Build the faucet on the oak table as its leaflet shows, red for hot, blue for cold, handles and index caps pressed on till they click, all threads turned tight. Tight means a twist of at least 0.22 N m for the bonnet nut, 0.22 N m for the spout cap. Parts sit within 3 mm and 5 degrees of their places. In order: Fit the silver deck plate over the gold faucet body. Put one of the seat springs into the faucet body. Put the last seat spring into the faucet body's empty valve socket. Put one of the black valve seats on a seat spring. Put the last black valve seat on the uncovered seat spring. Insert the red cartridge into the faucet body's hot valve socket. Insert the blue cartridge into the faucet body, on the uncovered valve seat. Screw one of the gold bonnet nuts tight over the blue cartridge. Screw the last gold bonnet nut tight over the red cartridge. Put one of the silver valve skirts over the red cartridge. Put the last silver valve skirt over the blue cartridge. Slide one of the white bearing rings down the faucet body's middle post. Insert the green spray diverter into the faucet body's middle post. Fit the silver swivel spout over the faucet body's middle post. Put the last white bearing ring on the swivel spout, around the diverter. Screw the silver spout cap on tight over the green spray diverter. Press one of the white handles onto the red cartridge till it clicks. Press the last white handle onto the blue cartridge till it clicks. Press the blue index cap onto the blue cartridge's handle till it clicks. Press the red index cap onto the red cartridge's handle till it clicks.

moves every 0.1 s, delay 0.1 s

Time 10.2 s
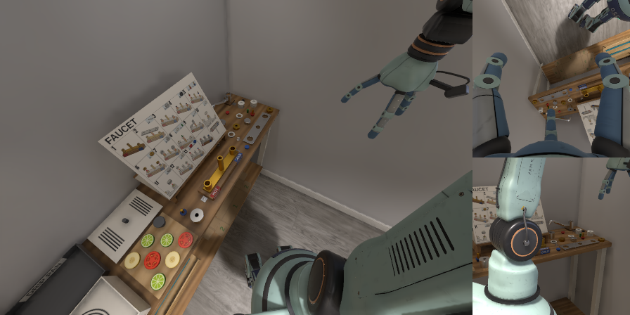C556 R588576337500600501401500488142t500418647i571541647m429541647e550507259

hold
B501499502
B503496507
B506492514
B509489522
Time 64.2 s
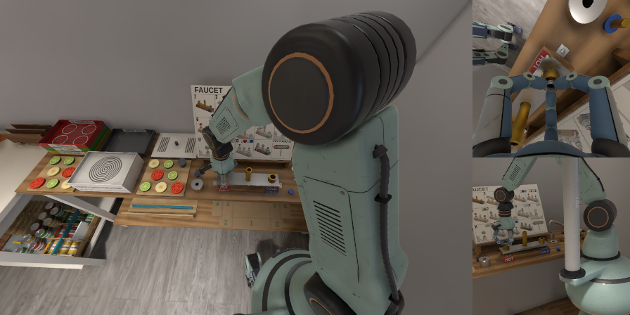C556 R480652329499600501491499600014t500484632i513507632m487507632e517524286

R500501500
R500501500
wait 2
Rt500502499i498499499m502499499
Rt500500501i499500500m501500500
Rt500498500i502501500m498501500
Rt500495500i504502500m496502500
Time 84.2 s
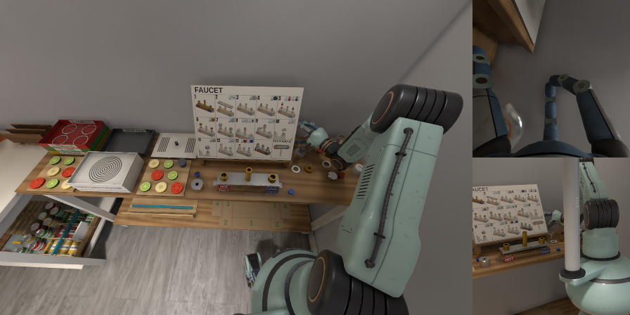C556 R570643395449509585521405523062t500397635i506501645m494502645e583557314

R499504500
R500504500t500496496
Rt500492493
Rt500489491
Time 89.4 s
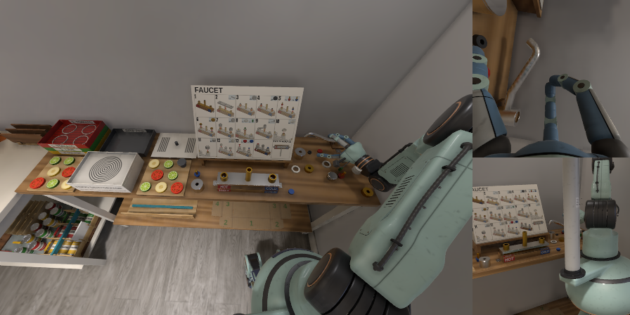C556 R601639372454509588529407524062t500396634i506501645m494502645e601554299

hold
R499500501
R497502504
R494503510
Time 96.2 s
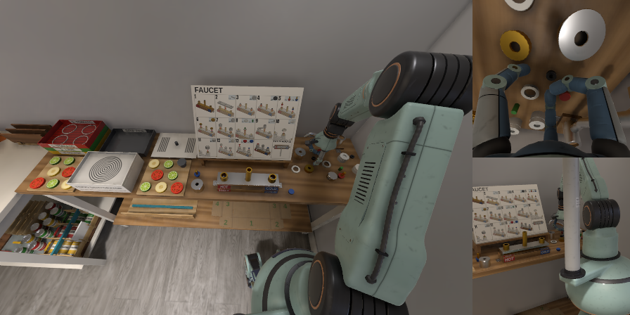C556 R591663364500600500528500596025t500453648i507503624m493503625e568540307

Rt500486499i512508507
Rt500496499
Rt500497500
Rt500498500
Rt500495502i494497496m506497497
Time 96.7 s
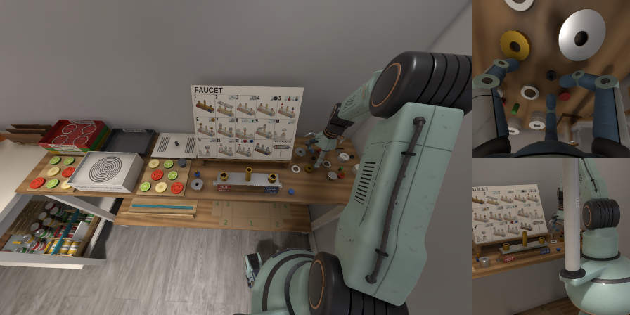C556 R591663364500600500528500596058t500436647i520512633m480511632e568540307

Rt500506503i487493492m512493492
Rt500517502i483490488m517490488
Rt500518501i488493492m512493492
Rt500514499i495497497m505497497
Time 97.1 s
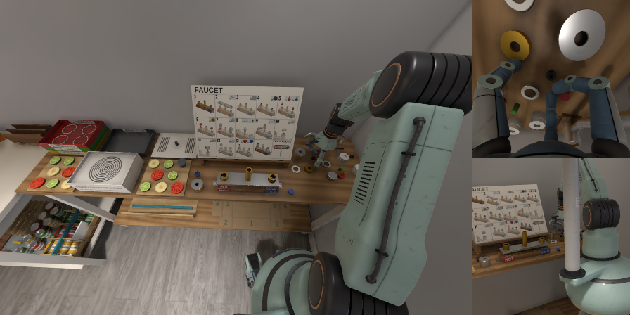C556 R591663364500600500528500596032t500444650i507504624m493504624e568540307

Ri497499499m502500500
Ri497500499
hold
Rm503500499
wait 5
R500501500
R500505500499500501500
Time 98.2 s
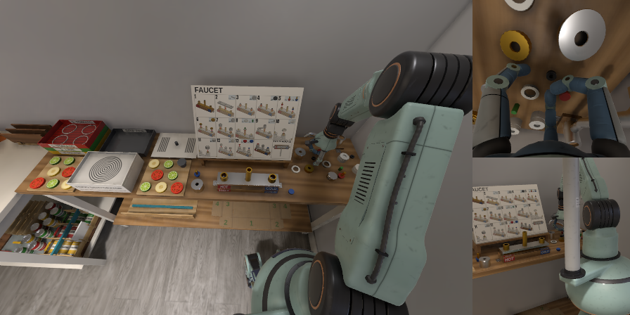C556 R591663364500600500528500596025t500454649i507503625m493503624e568540307

R500510500498500502500
R500514500497500502500
R500516500496501502500
R500512500
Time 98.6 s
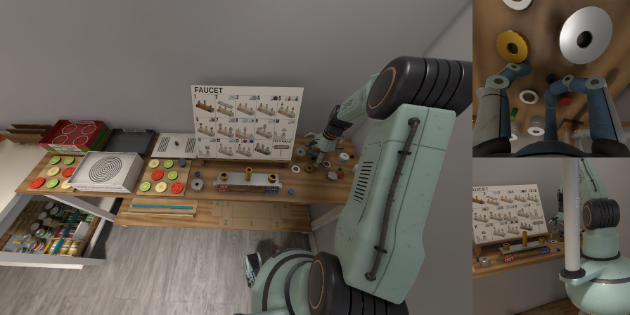C556 R591667364498600497528503596025t500454649i507503625m493503624e569543310

R500510500t500500501
R500510500
Rt500495499i513509507m487509508
Rt500524483
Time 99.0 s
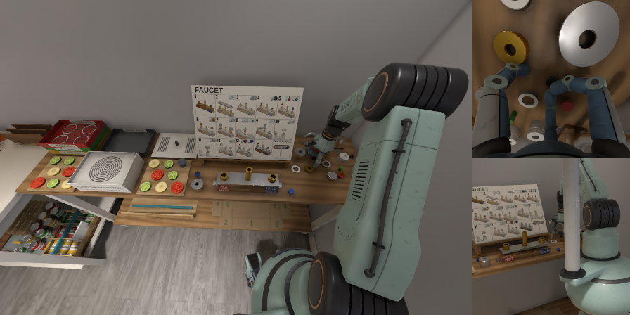C556 R591669365497600494529507596025t500454647i507503625m493503624e570546312

Rt500528480m488508507
R500505501t500527481
R499497500t500506495i502501501
R499492500t500498503
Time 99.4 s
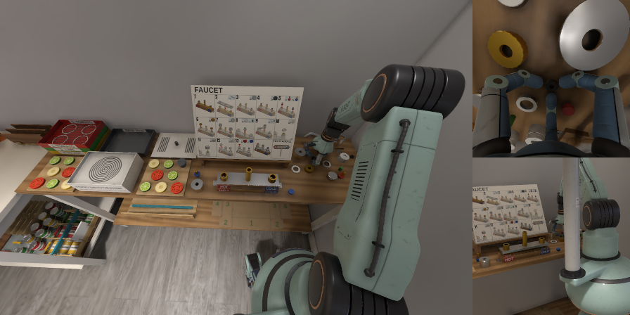C556 R591671364497600494529506596027t500480628i519511632m481511632e570546312

R500486500t500495506
R501480499
R500477494
R499478490
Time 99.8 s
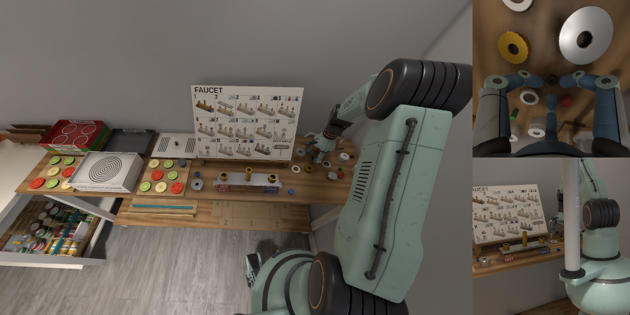C556 R591665364497600495529505596030t500477632i520512632m480512633e569543309

R499483488
R500490489
R500495494
hold
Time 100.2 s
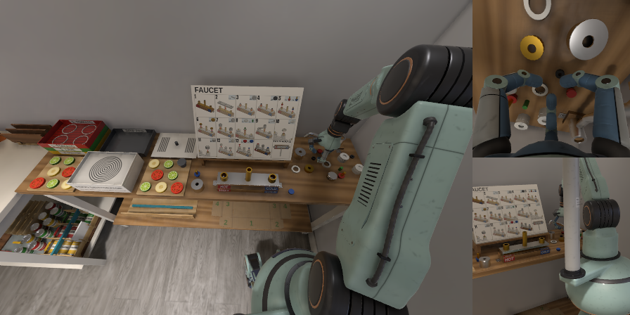C556 R591658359497600496529505596030t500476633i520512632m480512633e568536304

hold
hold
Rt500491501i511506504m489506504
Rt500486508i517509512m483509512
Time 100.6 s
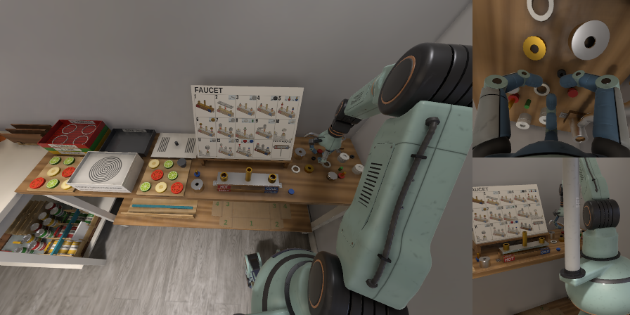C556 R591658359497600495529505596030t500476633i520512632m480512633e567536304

Rt500467513i529517513m471517513
Rt500467511i529517509m471517509
Rt500462506i531518504m469518504
hold
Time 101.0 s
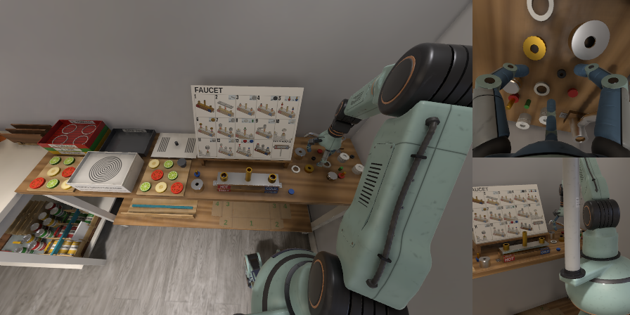C556 R591658359497600495529505596092t500446645i547527646m453527647e567536304

Rt500484500i515508499m485508499
Rt500493499
Rt500495499
hold
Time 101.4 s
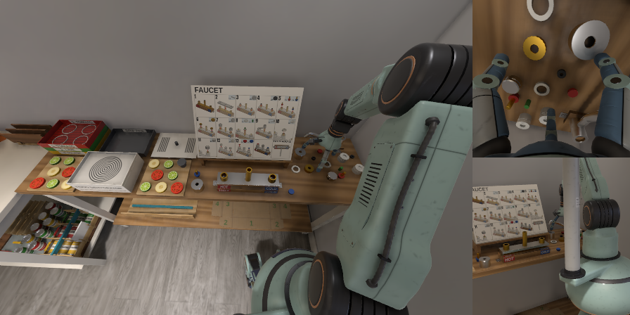C556 R591658359497600495529505596142t500420647i570540647m430540647e567536304

Rt500499499
R500499500t500513500i489494500m511494500
R500497501
R501495502500501500500t500511500i490495500m509495500
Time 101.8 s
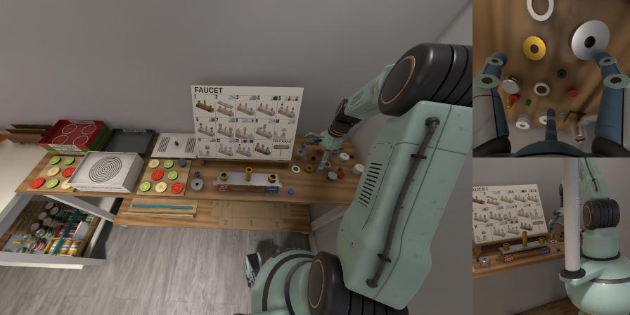C556 R591657359497600495529505596142t500421647i569539647m431539647e567536304

R502496504501501500500t500507499i490495499m509495499
R502500505501501500500t500505500i490494500m509495500
R503505505t500505500i490494500m509495500
R503508506t500506500i489494500m510494500
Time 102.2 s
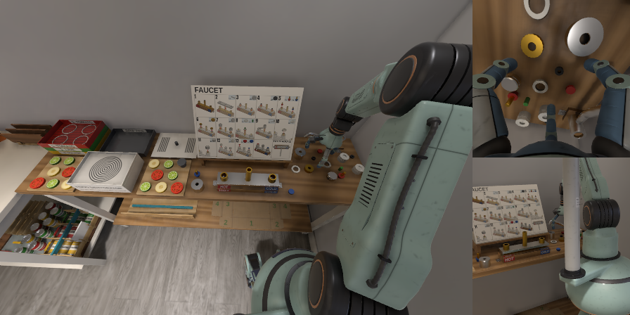C556 R591656361497600496530504595112t500434647i554531646m445532647e568536304

R503510507501500500500t500507500i489494500m510495500
R501511506t500508500i490494500m510495500
R500510505501499499500t500508500i490494495m510494498
R498510504t500509500i490494491m510494494
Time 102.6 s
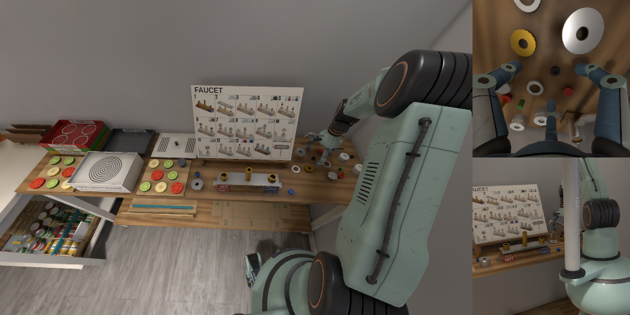C556 R592660363497600497530504595089t500442647i542524647m456526647e569539306

R497510502501499500500t500509500i488493487m510494490
R497508502t500509499i490494491m511494488
R498506501500499500500t500512493i490494495m510494492
R498504500t500512489i493496498m509494495
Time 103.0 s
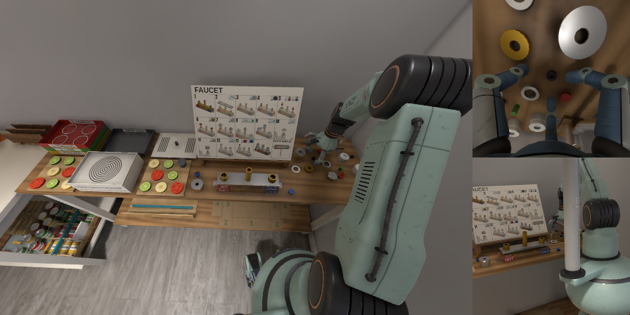C556 R591664365498600498529503596060t500453646i528516634m470518637e569541308

Rt500512488m507496498
R500500500t500511492
Rt500508496m502499500
Rt500506499
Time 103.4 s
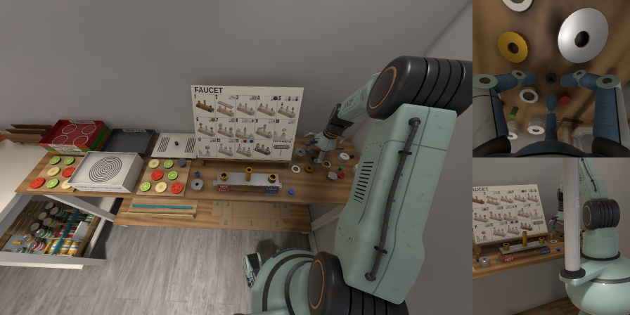C556 R591665365498600498528503596037t500469634i521512633m479512633e569542309

Rt500500502i499499500m501499500
Rt500497502i494496497m506497497
Rt500503499i499500500m501500500
R500503500m499501500
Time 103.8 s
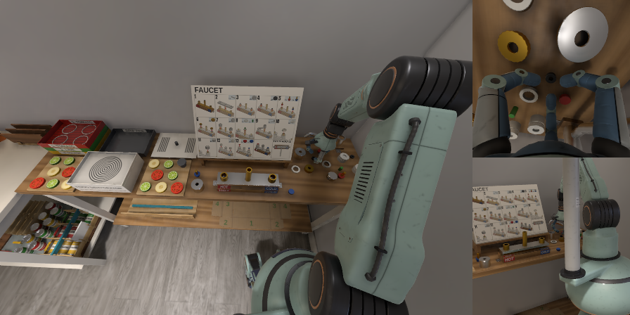C556 R591665365498600498528503596032t500472634i519511632m481511632e569542309

R499507500498500500500i503502501
R499510499m498501501
R499512499499500501500
R500510499
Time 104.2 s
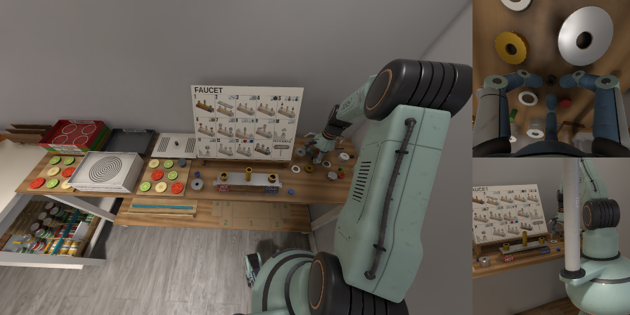C556 R591668364498600496528504596030t500477632i520512632m480512632e569544310

R501506500
hold
R500501500
hold
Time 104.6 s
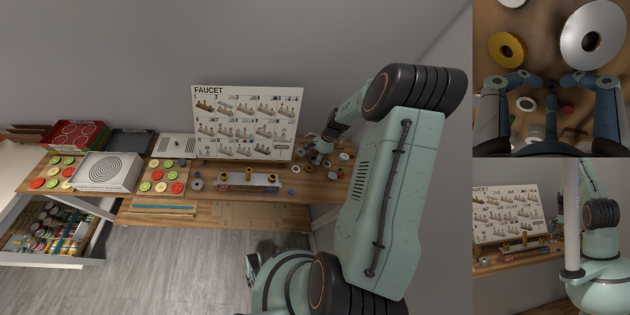C556 R591671364497600496528505596031t500477632i521512632m480512633e570546311

hold
Rt500505500i496498500m504497500
hold
Rm504497500
Rt500503500i496497500m505497500
Rt500503501i496497501m505498500
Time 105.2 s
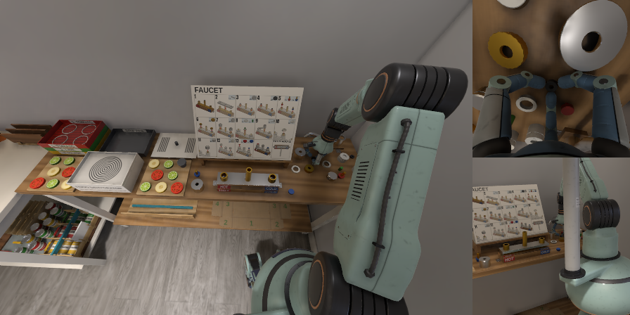C556 R591671364497600496528505596023t500481632i517510632m483509633e570546311

Rt500503500i496497500m505498499
Rt500504500i496498500m505497500
Rt500500499i498499499m501499499
Rt500502498i496498497m504498497
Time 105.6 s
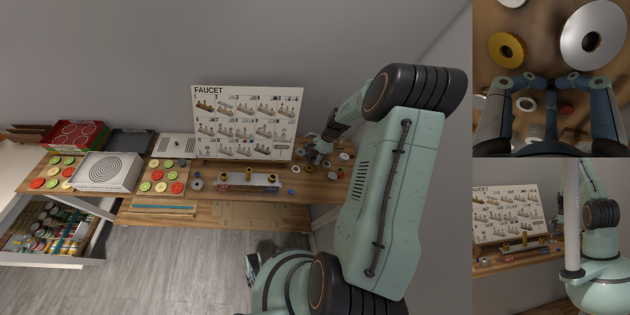C556 R591671364497600496528505596015t500484633i514508633m488507633e570546311

Ri495497496m504498496
hold
R500498500
R500495500t500503498i496498498m503498499
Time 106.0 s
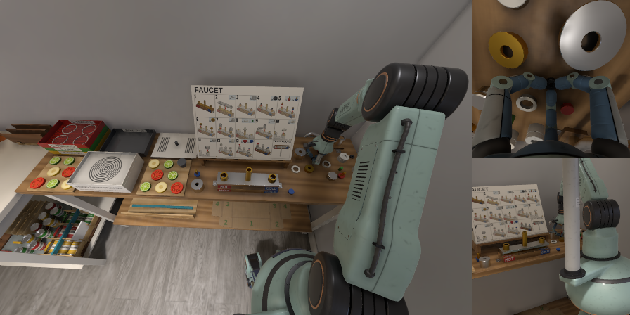C556 R591671364497600496528505596014t500484632i513507632m489507632e570546311

R500494500
R500493500
hold
hold
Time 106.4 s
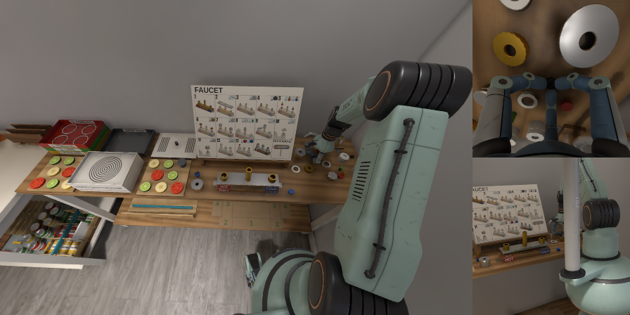C556 R591668364497600496528505596014t500484632i513508632m488507632e569544310

hold
hold
R500496500
R499491500
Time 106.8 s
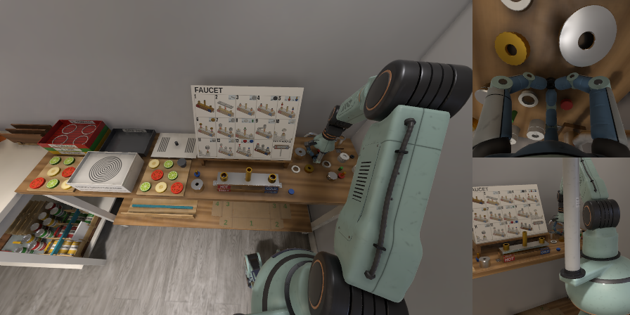C556 R591668364497600496528505596014t500484632i513508632m488507632e569544310

R496485496500499500500i497497497m503498497
R491480491
R483478482500499500500
R475477474500498500500
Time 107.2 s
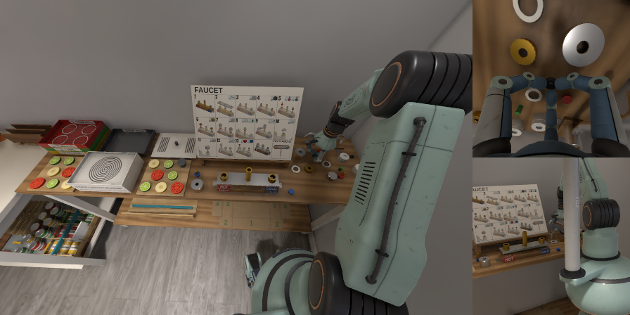C556 R588661361497600496527505596014t500484632i513507632m489507632e567539307

R470478469500497500500
R468478466500497500500
R468479466500497500500
R467478466499497500500
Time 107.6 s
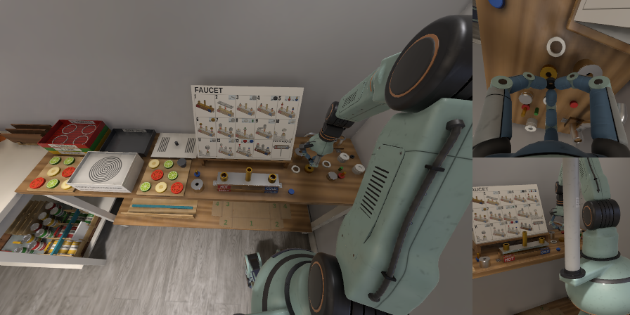C556 R575651347498600497523503597014t500484632i513507632m489507632e559526296

R467479466499498500500
R467479466500498501500
R467479465500497501500i497497499m502497499
R467478465499497500500
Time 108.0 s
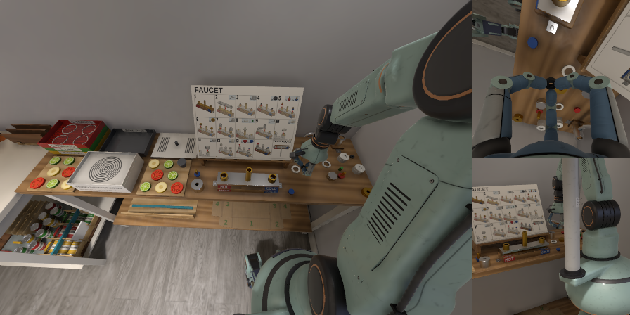C556 R560642332498600498519503598014t500484632i513507632m489507632e551515280

R467478465499497500500
R467479466499497501500
R466482471
R463484477500500500500
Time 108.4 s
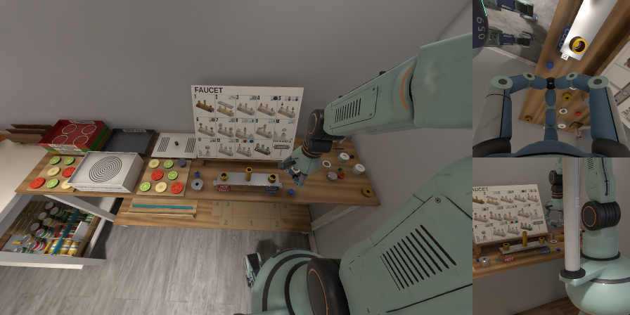C556 R546633317498600497515503599014t500484632i513507633m488506632e545508261

R458489486500501500500
R454494495500503500500
R451497503500505500500
R449499507500506501500
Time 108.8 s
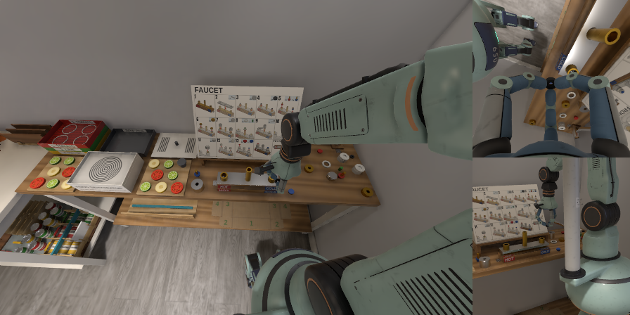C556 R527628312499600498518502598014t500484632i513507633m488506632e544506252

R447501508500507501500
R448502509500506500500
R451506511500505500500i497497497
R456512515501504501500
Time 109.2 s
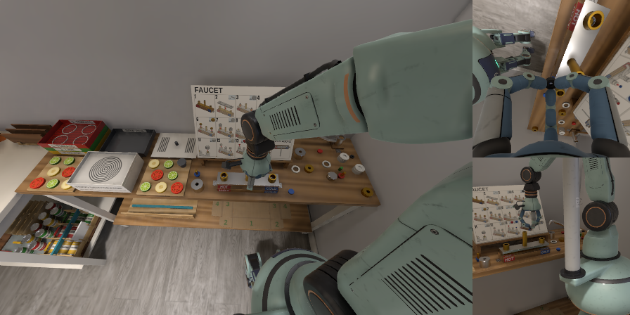C556 R505629315500600498527501596014t500484632i513507633m488506632e539508259

R462521520501502501500
R468529524501499500500
R474532525501498500500
R479530523501498501500
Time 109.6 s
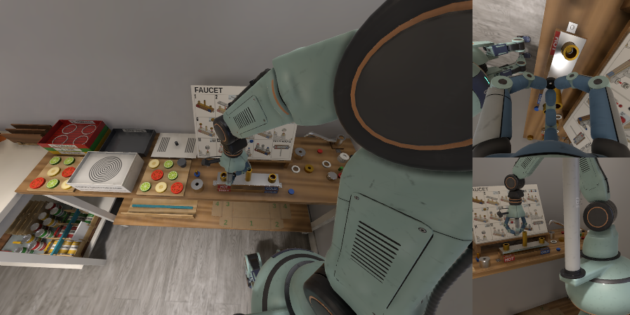C556 R490639323501600499528500596014t500484632i513507633m488506632e528514273

R485523518
R491514512501499501500
R496507505
hold
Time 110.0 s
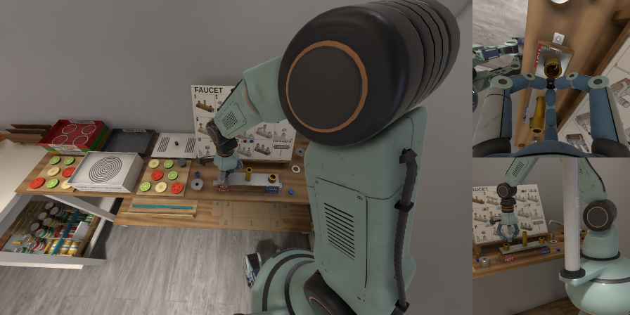C556 R484647330500600500526500596014t500484632i513507633m488506632e520521283

R500500500500500500500
hold
hold
R496501499501500498500
R492502499501500496500
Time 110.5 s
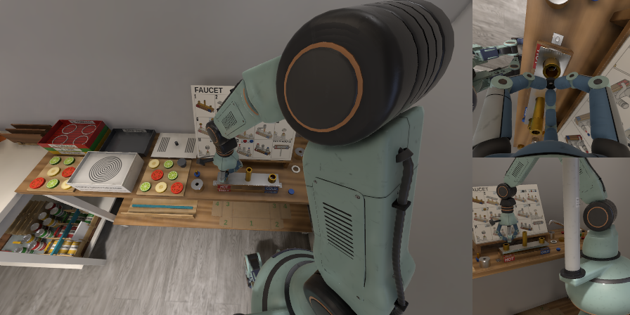C556 R484647330500600500526500597014t500484632i513507633m488506632e520521284

R491502499501500495500
R493502500501500496500
R497504500
R499506500
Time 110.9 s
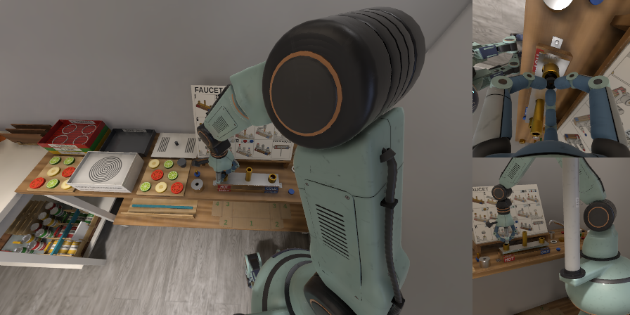C556 R481648330506600502526497596014t500484632i513507633m488506632e517523284

R501506499
R501504499
R501502500
R501501501
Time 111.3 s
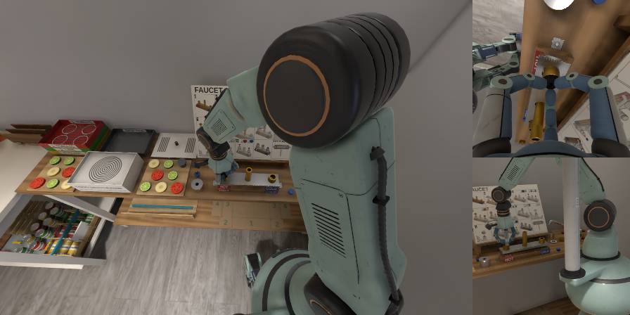C556 R481651329506600502526497596014t500484632i513507633m488506632e516524285

R500501502
R498501502
R498501500
R498501499m503499498
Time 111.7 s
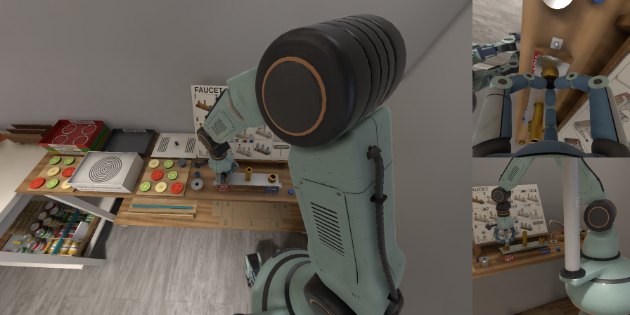C556 R480651330506600502526497596014t500483632i513506632m488505632e515524286

R499501498
R500501498
R501500499
R501500501
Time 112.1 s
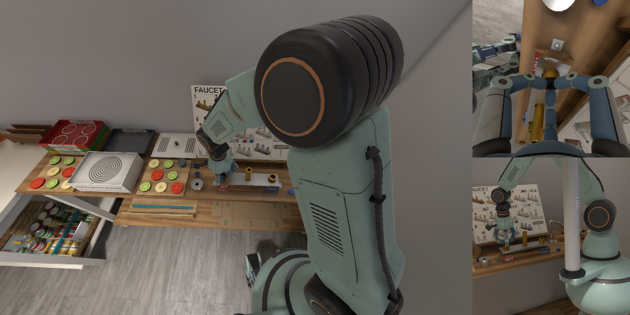C556 R480651329506600502526497596014t500484632i513506632m488506633e515524285

R501501501
hold
R500501500
hold
